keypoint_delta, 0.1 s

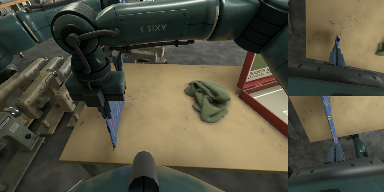R -97 278 213, 0 100 1, 100 0 -1, 2. L -96 280 430, 0 100 1, 100 0 -2, 2. Base. Head 0 45. Camera 518, 0 71 71, 100 0 0

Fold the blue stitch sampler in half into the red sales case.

R500482500496500500504500500 L500482500505500500496500500 B500500500 E500500
